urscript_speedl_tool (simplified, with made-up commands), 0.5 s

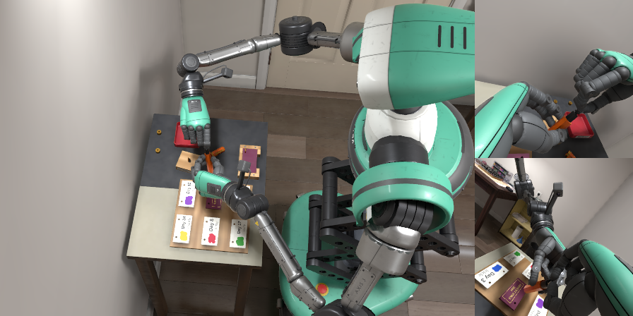R -45 1134 721, 11 89 -45, 13 -46 -88, 0, tips 18 35 107, 19 53 109, 6 44 63, -10 42 56, -22 42 51. L -39 1167 696, -5 46 88, 100 0 6, 10, tips 17 -31 126, 24 -58 126, 5 -56 125, -10 -43 57, -21 -39 54. Base. Camera 1988, 3 85 52, 100 -4 0

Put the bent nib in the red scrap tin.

right: speedl(in_tool([0.003, 0.004, -0.007, 0.01, 0.00, -0.96]), a=5)
right: rq_move(255)
right: set_thumb([0.000, 0.000, 0.000])
right: set_index([0.000, 0.000, 0.000])
right: set_middle([0.000, 0.000, 0.000])
right: set_ring([0.000, 0.000, 0.000])
right: set_little([0.000, 0.000, 0.000])
left: speedl(in_tool([0.000, 0.000, 0.000, 0.00, 0.00, 0.00]), a=5)
left: rq_move(255)
left: set_thumb([0.000, 0.000, 0.000])
left: set_index([0.000, 0.000, 0.000])
left: set_middle([0.000, 0.000, 0.000])
left: set_ring([0.000, 0.000, 0.000])
left: set_little([0.000, 0.000, 0.000])
set_base([0.000, 0.000, 0.000])
